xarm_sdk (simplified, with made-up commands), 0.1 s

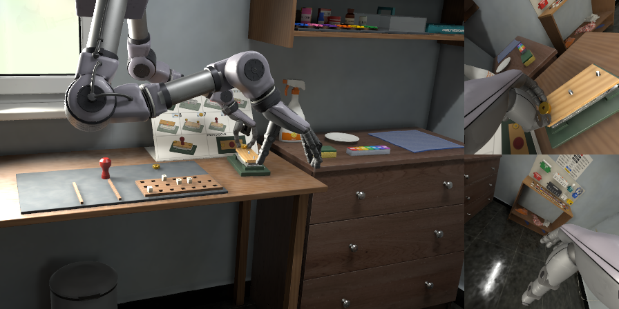R 384 -348 1072, 0 0 -100, 100 0 0, 96, tips 15 -12 123, 26 105 124, 5 106 125, -16 106 122, -40 102 103. L 444 470 872, -1 -1 -100, -100 -9 1, 26, tips 14 -26 124, 22 -67 125, 5 -67 125, -12 -43 56, -28 -40 51. Base. Camera 81 -1423 1413, 16 94 -29, 99 -15 6
right.set_servo_cartesian([384.5, -347.7, 1072.0, -180.0, 0.0, 90.0])
right.set_gripper_position(850)
right.move_thumb(15.0, -12.1, 123.1)
right.move_index(25.9, 105.4, 124.4)
right.move_middle(5.0, 106.3, 125.3)
right.move_ring(-16.1, 106.2, 121.7)
right.move_little(-39.7, 102.0, 103.2)
left.set_servo_cartesian([444.3, 469.5, 872.5, 179.4, -0.3, -84.9])
left.set_gripper_position(227)
left.move_thumb(14.4, -26.4, 124.3)
left.move_index(22.2, -66.7, 125.3)
left.move_middle(5.0, -67.5, 125.3)
left.move_ring(-11.8, -42.8, 55.9)
left.move_little(-27.7, -40.2, 51.2)
base.move(0.0, 0.0, 0.0)

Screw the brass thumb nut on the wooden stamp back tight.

right.set_servo_cartesian([384.6, -347.9, 1072.0, -180.0, 0.0, 90.0])
right.move_thumb(15.0, -12.0, 123.1)
left.set_servo_cartesian([445.2, 469.1, 872.3, 179.7, 0.0, -62.7])
left.move_thumb(14.5, -26.3, 124.2)
left.move_index(22.1, -66.8, 125.3)
left.move_middle(5.0, -67.2, 125.3)
left.move_ring(-11.8, -41.3, 59.9)
left.move_little(-27.8, -39.2, 54.2)
